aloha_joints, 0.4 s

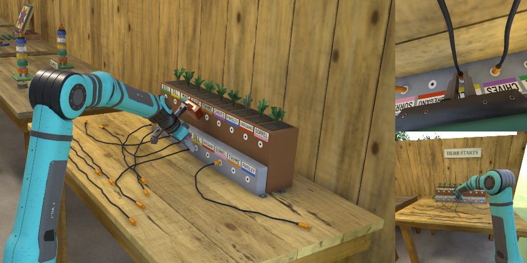R joints -39 12 100 -36 37 56, 745 458 869, 65 8 -75, -11 99 0, 12. Base. Camera -49 -1141 1547, 43 84 -32, 90 -44 5
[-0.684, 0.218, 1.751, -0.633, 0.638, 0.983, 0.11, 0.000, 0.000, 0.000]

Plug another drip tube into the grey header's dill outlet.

[-0.683, 0.223, 1.748, -0.661, 0.634, 1.009, 0.00, 0.000, 0.000, -0.001]
